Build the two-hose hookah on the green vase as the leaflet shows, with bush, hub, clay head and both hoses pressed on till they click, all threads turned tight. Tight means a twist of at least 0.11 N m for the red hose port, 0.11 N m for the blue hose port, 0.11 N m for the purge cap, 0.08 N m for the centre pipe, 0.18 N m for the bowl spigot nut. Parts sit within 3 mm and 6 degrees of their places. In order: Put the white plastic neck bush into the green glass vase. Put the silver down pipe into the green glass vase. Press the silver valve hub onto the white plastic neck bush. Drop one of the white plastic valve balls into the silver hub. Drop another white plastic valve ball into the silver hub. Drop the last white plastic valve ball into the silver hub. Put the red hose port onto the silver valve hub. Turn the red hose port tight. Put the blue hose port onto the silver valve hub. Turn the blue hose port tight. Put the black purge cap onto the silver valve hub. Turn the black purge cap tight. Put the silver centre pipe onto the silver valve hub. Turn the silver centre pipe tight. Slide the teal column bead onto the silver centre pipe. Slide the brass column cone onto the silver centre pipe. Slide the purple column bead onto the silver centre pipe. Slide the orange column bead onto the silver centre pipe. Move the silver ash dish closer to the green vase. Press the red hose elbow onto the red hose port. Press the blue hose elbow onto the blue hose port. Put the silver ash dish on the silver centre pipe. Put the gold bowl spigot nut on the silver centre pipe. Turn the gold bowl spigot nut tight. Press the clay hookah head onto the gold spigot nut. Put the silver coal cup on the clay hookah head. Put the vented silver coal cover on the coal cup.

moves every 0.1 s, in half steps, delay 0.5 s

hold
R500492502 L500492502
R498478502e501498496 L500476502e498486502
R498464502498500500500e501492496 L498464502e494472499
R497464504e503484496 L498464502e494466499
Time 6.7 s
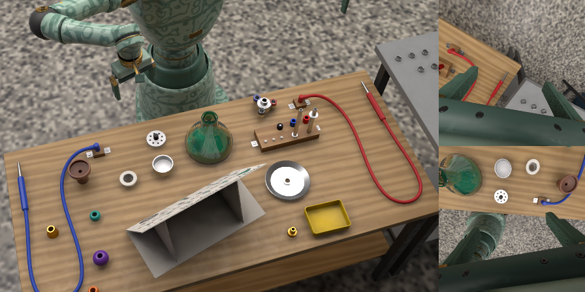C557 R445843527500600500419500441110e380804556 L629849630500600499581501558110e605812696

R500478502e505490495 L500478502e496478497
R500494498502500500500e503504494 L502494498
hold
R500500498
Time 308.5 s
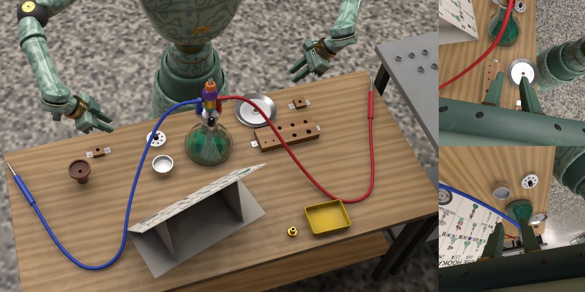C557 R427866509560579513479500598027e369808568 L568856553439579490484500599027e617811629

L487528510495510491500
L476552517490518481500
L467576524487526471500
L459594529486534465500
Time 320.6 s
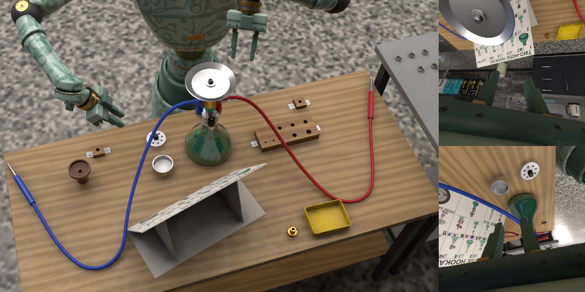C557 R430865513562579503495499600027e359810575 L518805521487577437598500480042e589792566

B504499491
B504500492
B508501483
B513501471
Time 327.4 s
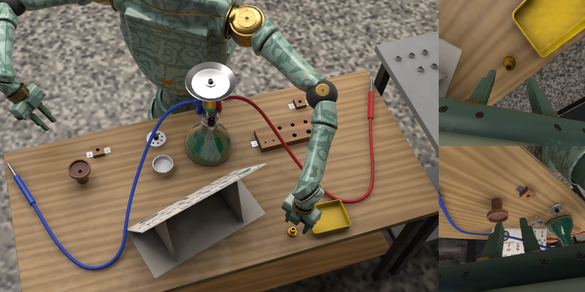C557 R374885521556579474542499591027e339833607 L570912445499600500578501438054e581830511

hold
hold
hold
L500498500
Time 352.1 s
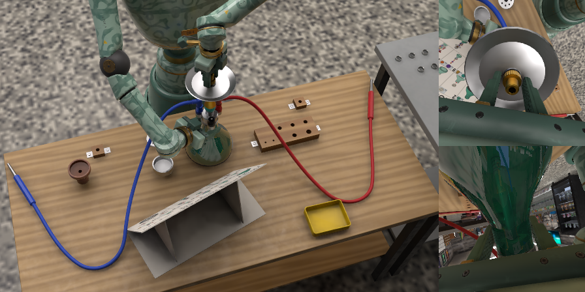C557 R505893532564540565429500570057e429832542 L501834529500600500544500590036e555745563

L500500502498500500494
hold
L500500500500500500494
L500500500500506500500
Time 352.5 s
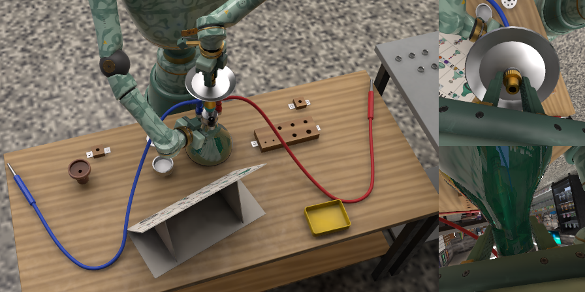C557 R505893532564540565429500570057e429832542 L501834529500600500543500590027e555745563

L498500502500536500500
L498500502500570500500
L500500502500594500500
L500500502502610500500
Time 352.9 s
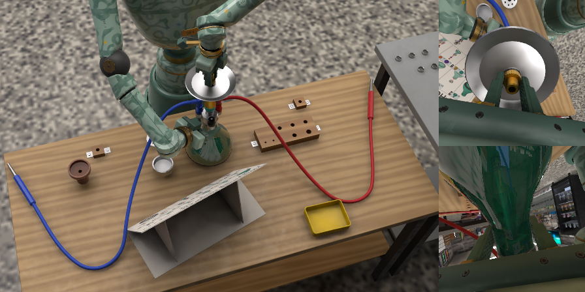C557 R505893532564540565429500570057e429832542 L501834529500600500543500590027e555745564

L500500502502614500500
L500500502502614500500
L500500502502614498500
L500500502502612498500
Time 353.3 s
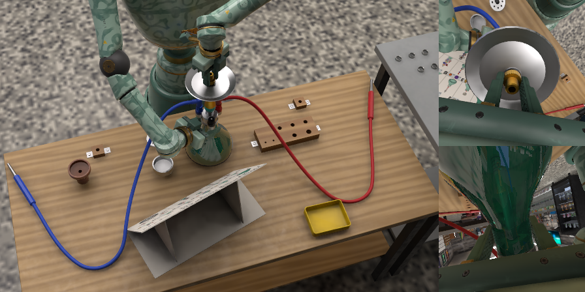C557 R505893532564540565429500570057e429832542 L501834529500600499580501561027e559750563

L500500502502614498500
L500502504502614498500
L500502502502614498500
L500502502502614498500
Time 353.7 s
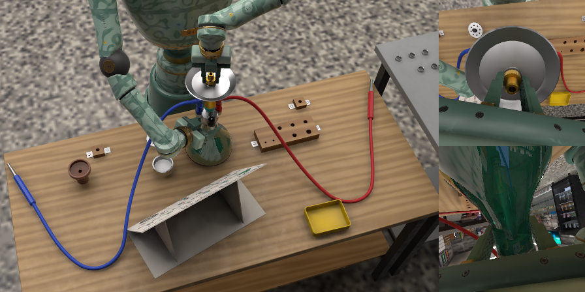C557 R505893532564540565429500570057e429832542 L501834529499600499597501477027e563760562

L500502502502612498500
L502502502502614498500
L502502502502616500500e500546500
L500502502502614500500
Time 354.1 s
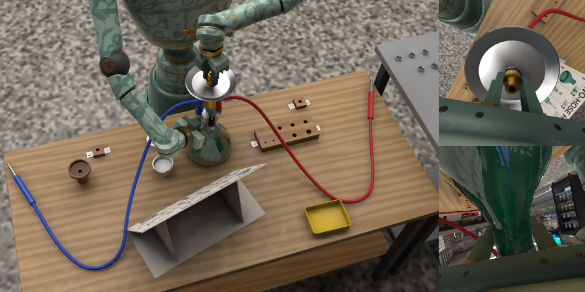C557 R505893532564540565429500570057e429832542 L501834529499600500544500410027e565768561

L500502500502614498500
L500502500502614498500
L500502500502614500500
L500502500502614500500e494544505
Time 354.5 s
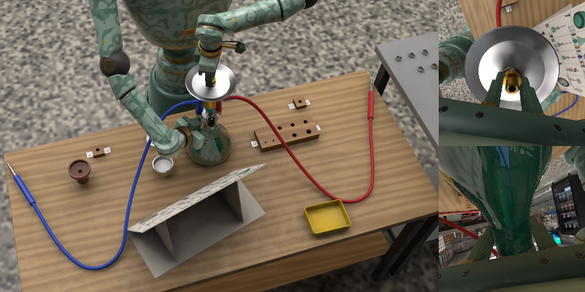C557 R505893532564540565429500570057e429832542 L501834529500600500459500409027e566777561

L500502500500616498500
L498502500500614498500
L498502498502614500500e487542505
L498502500502612500500
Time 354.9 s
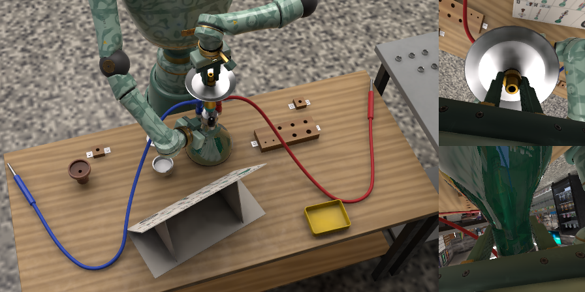C557 R505893532564540565429500570057e429832542 L501834530500600500404500473027e565785562

L498502500500602500500
L496502500500584500500
L496502500500548498500
L496502500500516500500
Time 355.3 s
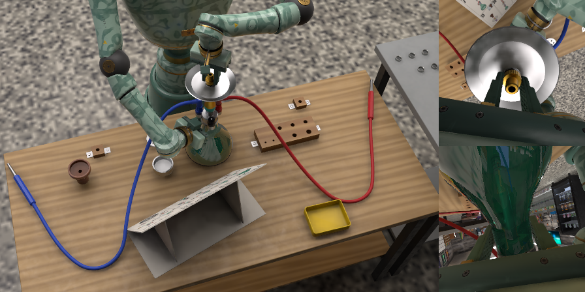C557 R505892532564540565429500570057e429832542 L501834530500600500418500558027e563794563

hold
hold
L496502500500498500510
L496502500500498500509
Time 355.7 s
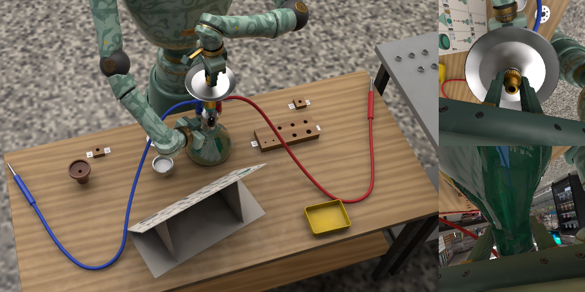C557 R505893532564540565429500570057e429832542 L501834529500600500466500594027e562799564

hold
L498498502
L500498502500494500500e498504500
L500498502498464500500e502496500
L500498502498430500500
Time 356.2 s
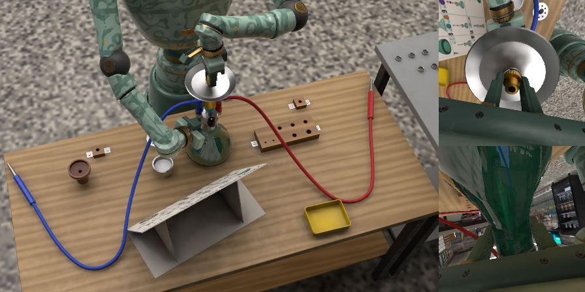C557 R505893532564540565429500570057e429832542 L501835529500600500467500594037e561800564

L500498502498406500500
L500500502498394500500
L500498502498386500500e512464495
L500498502498386502500
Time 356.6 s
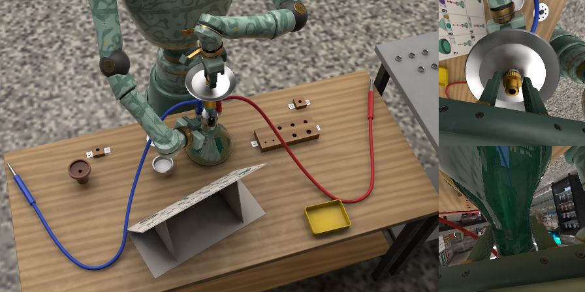C557 R505892532564540565429500570057e429832542 L501835529500600500461500592036e561800564

L500498502498386502500
L500498502500386500500
L500498502500386500500
L500498500498386500500e500466496
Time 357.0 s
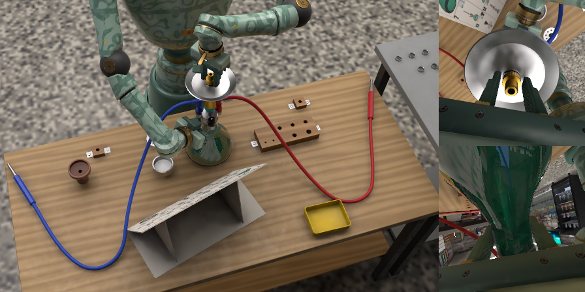C557 R505892532564540565429500570057e429832542 L501835529501600499409501542036e564791563

L500498500498386500500
L500498502498386500500
L500498502498386500500
L500498502498386502500
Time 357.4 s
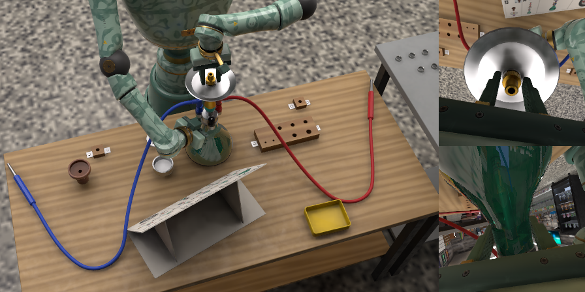C557 R505892532564540565429500570057e429832542 L501835529501600500410501456036e566782562

L498498502498386502500
L500498502500386500500
L500498502500388500500e494468501
L500498502498388500500
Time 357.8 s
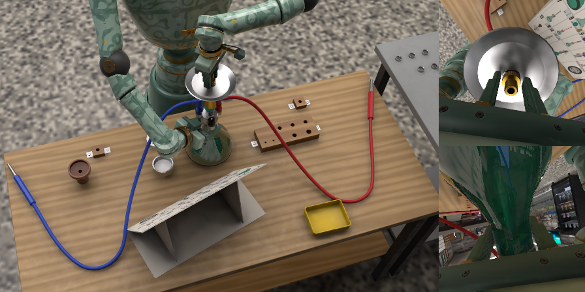C557 R505892532564540565429500570057e429832542 L501835529501600500477500403036e566774561

L500498502498386500500
L500498502498386500500
L500498500498388500500
L500498500498388502500
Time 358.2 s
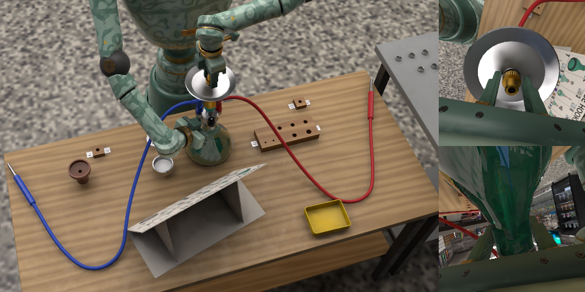C557 R505892532564540565429500570057e429832542 L501835529500600500561500421036e564766561

L500498502498386502500
L500498502500388500500
L500496502500398500500
L500496502498416500500
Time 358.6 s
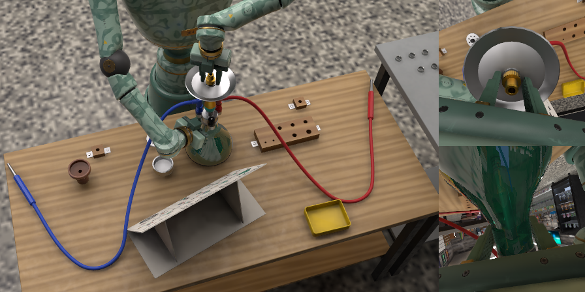C557 R505892532564540565429500570057e429832542 L501835529500600500600500496036e561756562

L500498502498452500500
L500500502500484500494
hold
L498498500500502500494
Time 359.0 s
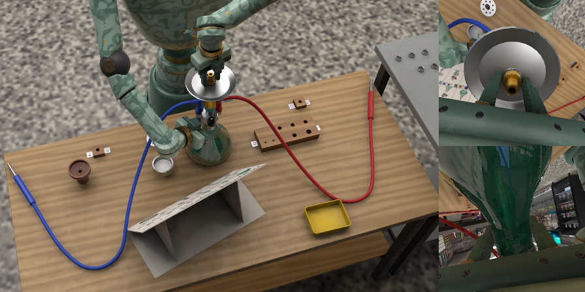C557 R505892532564540565429500570057e429832542 L501835529500600500568500573036e557748563

hold
L500498502500500500494
hold
L500498502498506500494
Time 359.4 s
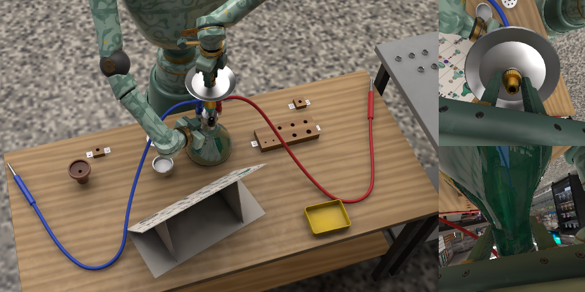C557 R505892532564540565429500570057e429832542 L501835529500600500542500591030e555745563

L498498502500536500500
L498498500500570500500
L500498502502596500500
L500498502502608500500
